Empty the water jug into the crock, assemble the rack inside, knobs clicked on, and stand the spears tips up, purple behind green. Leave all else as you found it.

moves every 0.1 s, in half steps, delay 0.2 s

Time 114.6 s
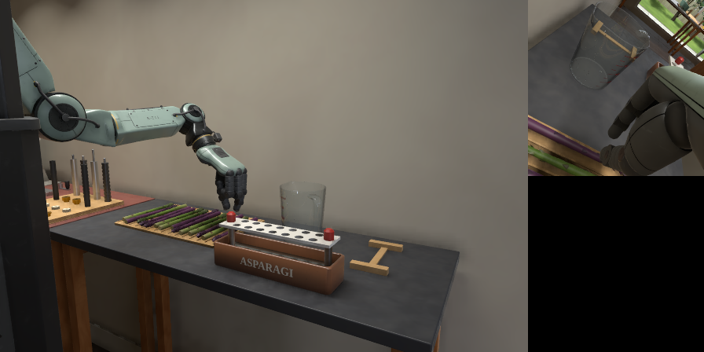C511 R479571499503600498581497442003t519540649i521572651m508552589r487549580e391510451

hold
R500498500 B500500499
R498498501 B500500498
R497500502 B500500496
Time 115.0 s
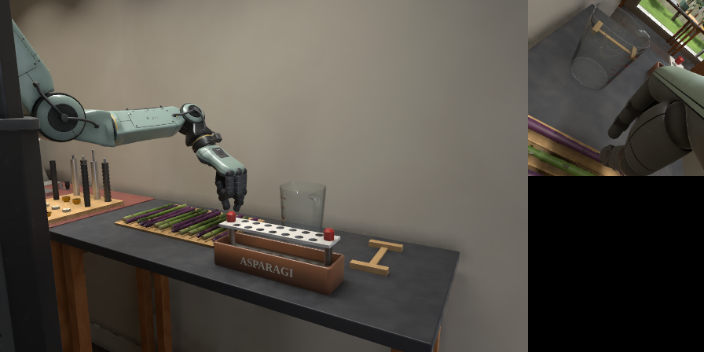C511 R479571499503600498581497442003t519540649i521572651m508552589r487549580e391510451

R495500504 B500500495
R494500505 B500500494
R493500508500498500500 B500500492
R492500509 B500500490
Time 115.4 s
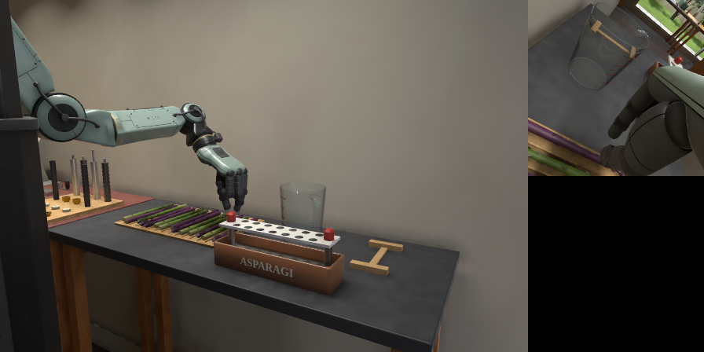C511 R479570498503600498580497441003t519540649i521572651m508552589r487549580e392510451

R490500510500496500500 B500500489
R488500514500496500500 B500500488
R485500516500496500500 B500500487
R483500518500496500500 B500500485
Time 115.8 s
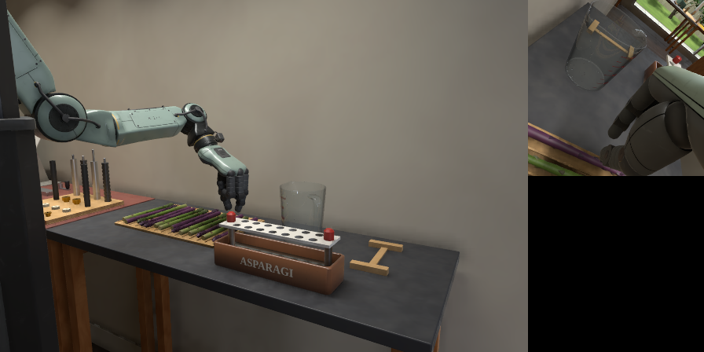C511 R480571497503600498580497440003t519540649i521572651m508552589r487549580e392511451

R482500519500494500500 B500500484
R481500522500494500500 B500500483
R478500524500494500500 B500500482
R476498525500494500500 B500500481
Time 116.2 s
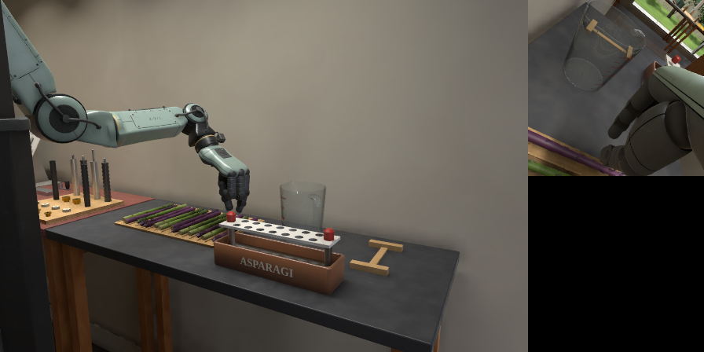C511 R481571496503600498580496439003t519540649i521572651m508552589r487549580e393511451

R478498527500492500500 B500500481
R476500528500492500500 B500500480
R474500529501492502500 B500500478
R473500530501492502500 B500500477
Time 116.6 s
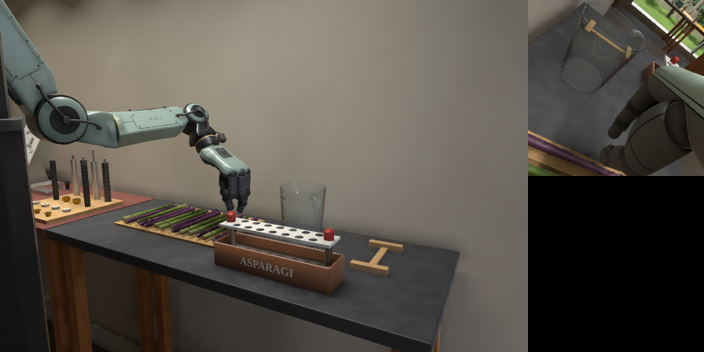C511 R482570496503600498579496439003t519540649i521572651m508552589r487549580e393512450

R471500532500492500500 B500500477
R468500534500492500500 B500500477
R468500534500492500500 B500500477
R469500536500490500500 B500500476
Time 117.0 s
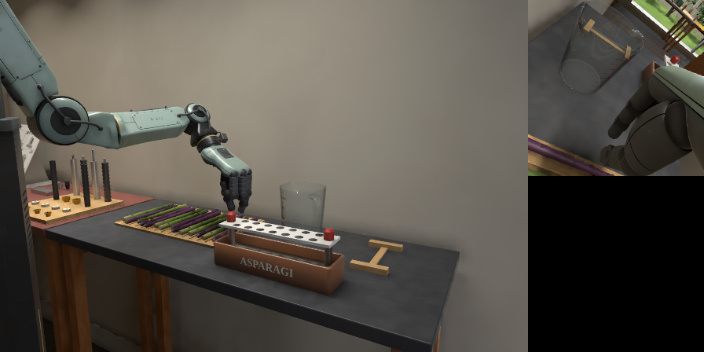C511 R483570495503600498579496438003t519540649i521572651m508552589r487549580e393512450

R469500536501490502500 B500500476
R469500536501490502500 B500500476
R468500537500490500500 B500500476
R468500537500490500500 B500500475
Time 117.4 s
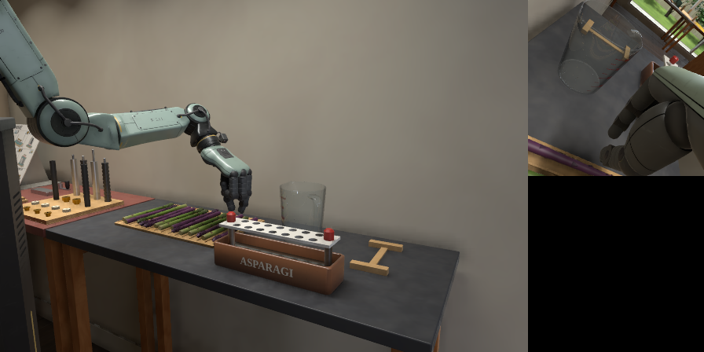C511 R483570494503600498578497438003t519540649i521572651m508552589r487549580e394513450

R468500537500490500500 B500500476
R468500537500490500500 B500500476
R468500537501492502500 B500500476
R468500537501492502500 B500500477
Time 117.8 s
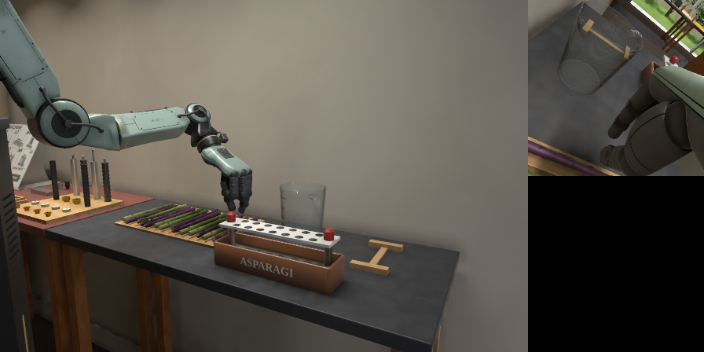C511 R483570494503600498579496438003t519540649i521572651m508552589r487549580e394514449

R469500536500490500500 B500500478
R469500536500490500500 B500500478
R469500536501490502500 B500500478
R470500533501492502500 B500500479
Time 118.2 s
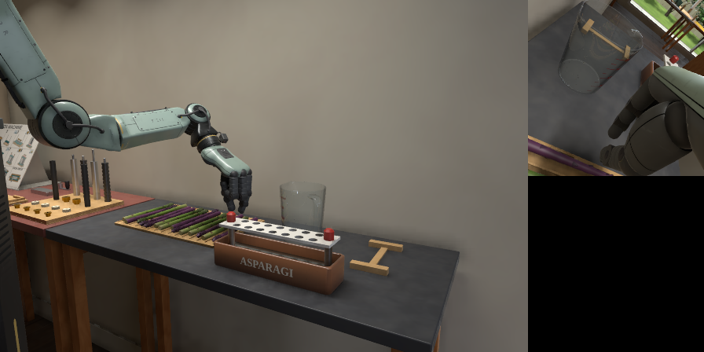C511 R483571495503600498579496438003t519540649i521572651m508552589r487549580e394514449

R471500532500492500500 B500500481
R473500530500492500500 B500500482
R473500530500492500500 B500500482
R474500529500492500500 B500500483
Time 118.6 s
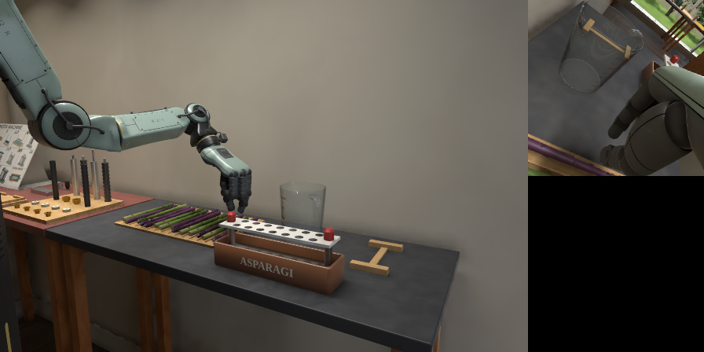C511 R482570495503600498579496439003t519540649i521572651m508552589r487549580e395515449

R476500525500492500500 B500500484
R476500525501494502500 B500500486
R478500524501494502500 B500500487
R481498524500494500500 B500500488
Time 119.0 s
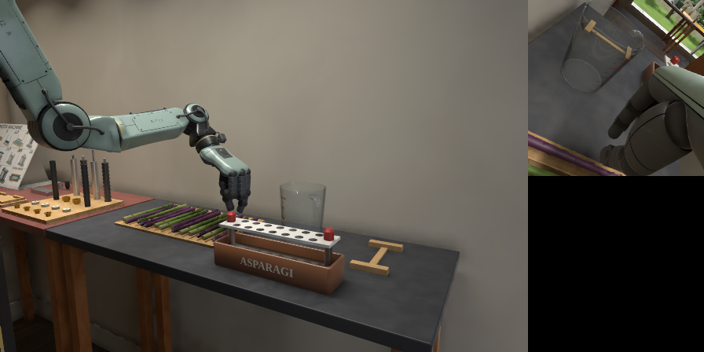C511 R482571495503600497579496439003t519540649i521572651m508552589r487549580e395515449

R483500520500494500500 B500500489
R486500518 B500500491
R486500515500496500500 B500500493
R488500514500496500500 B500500494
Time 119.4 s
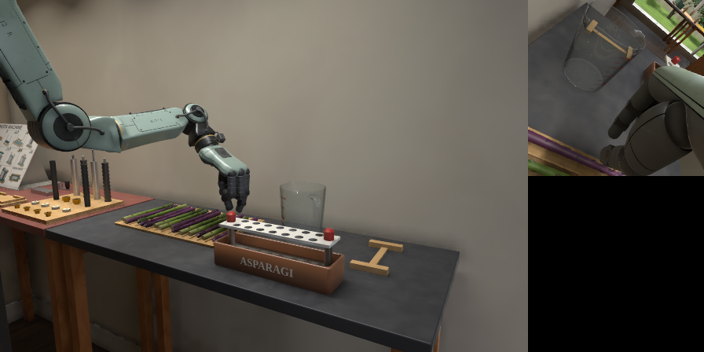C511 R481571497503600498580496440003t519540649i521572651m508552589r487549580e395515449

R488500511 B500500495
R490500510500498500500 B500500497
R493500508
R495500506501498502500
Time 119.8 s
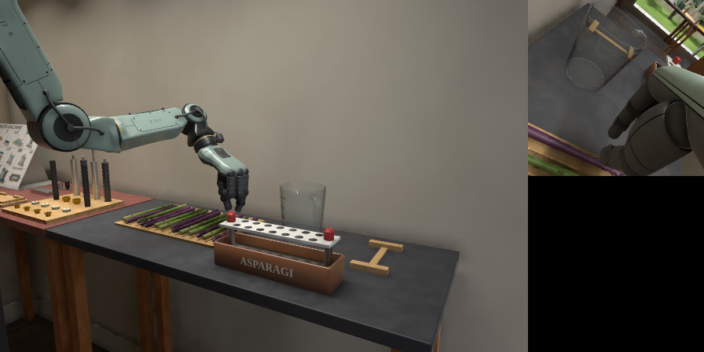C511 R480570498503600498580496440003t519540649i521572651m508552589r487549580e394515449

R496498505
hold
R498500501
hold
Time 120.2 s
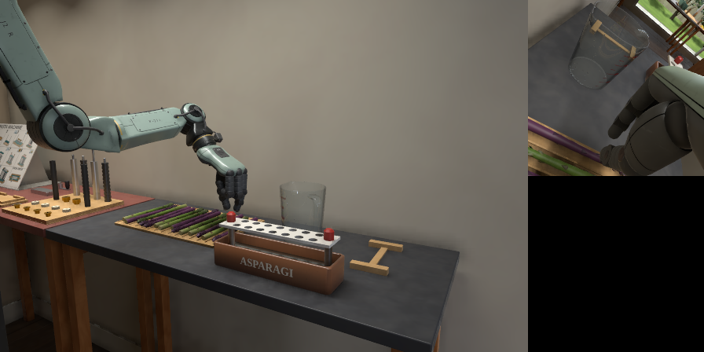C511 R479570499503600498581497441003t519540649i521572651m508552589r487549580e394515449

hold
hold
R500516497
R502534496
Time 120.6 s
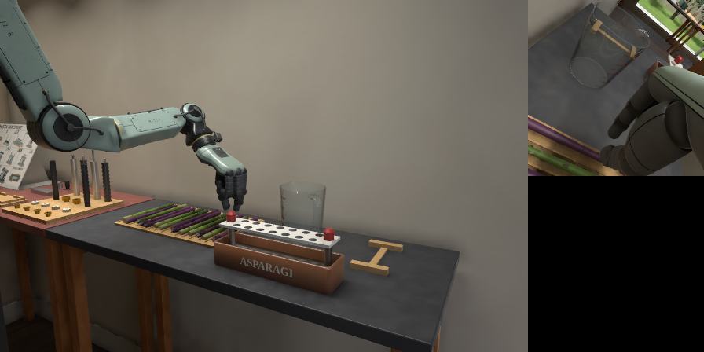C511 R479570499502600498581497441003t519540649i521572651m508552589r487549580e394515449

R502542496
R500542497
R499538498
R500532500
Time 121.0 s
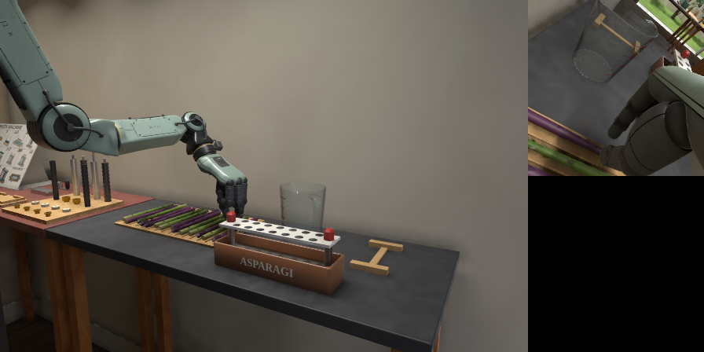C511 R479579498502600498581497441003t519540649i521572651m508552589r487549580e394515449

R500524500
R498516501
R494508502
R491502504
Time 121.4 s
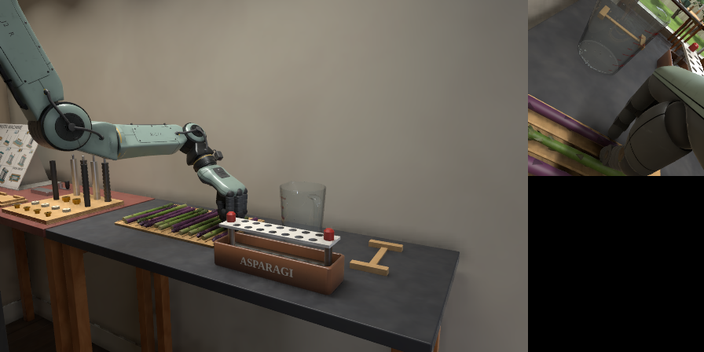C511 R479585498502600498581497441003t519540649i521572651m508552589r487549580e395515450

R497502502
R503502498
R505506496
R502508499
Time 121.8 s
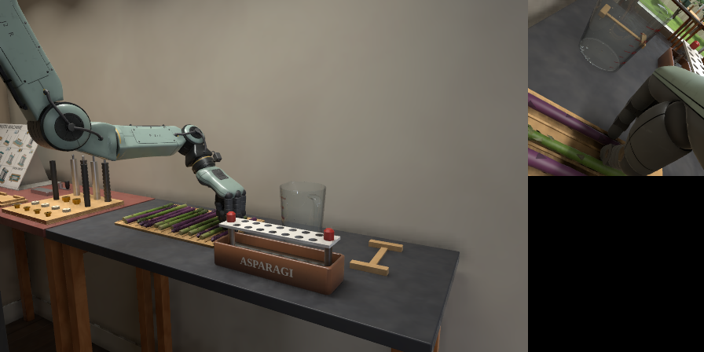C511 R478585499503600498581497441003t520541649i521572651m508552589r487549580e394515450

hold
hold
Rt500502500i500497500
Rt501505500i501493500
hold
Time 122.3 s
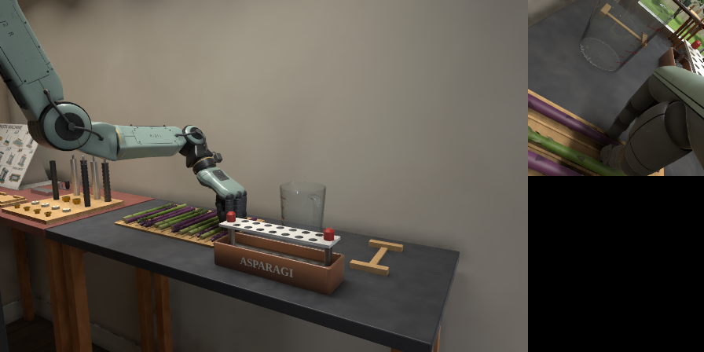C511 R479586499503600498581497441002t519541649i521572651m508552589r487549580e395515450

R499506498t501506500i501492500
Rt501503499i501494498
Rt501506498i502491497m500500497r500500497
Rt501507497i501492497m500500496r500500496
